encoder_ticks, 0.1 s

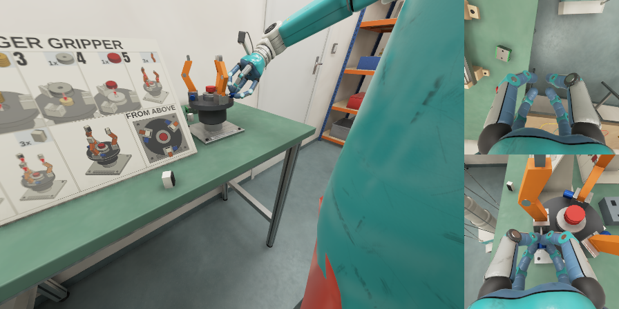R joints 46 93 -68 78 -21 69 -147, 432 -479 138, 22 75 -62, 55 -62 -55, 12, tips 0 -9 118, 5 0 117, 0 17 123, -16 0 122. L joints 66 75 -44 99 -87 108 -98, 449 394 242, -1 4 -100, -73 -68 -2, 23, tips 0 18 123, 18 0 123, 0 -18 123, -18 0 123. Torso joints 493. Base. Head -53 33. Camera 130 -71 237, 50 -67 -55, -80 -60 0
2573,3108,1278,2933,1804,2828,381,12,0,-9,118,5,0,117,0,17,123,-16,0,122,2801,2902,1551,3175,1062,3277,932,23,0,18,123,18,0,123,0,-18,123,-18,0,123,493,0,0,2048,1443,2424

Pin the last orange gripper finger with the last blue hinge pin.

2574,3108,1278,2938,1803,2825,383,0,0,-6,117,1,0,114,0,-2,112,2,0,112,2801,2902,1551,3175,1062,3277,932,23,0,18,123,19,0,123,0,-18,123,-18,0,123,493,0,0,2048,1444,2424
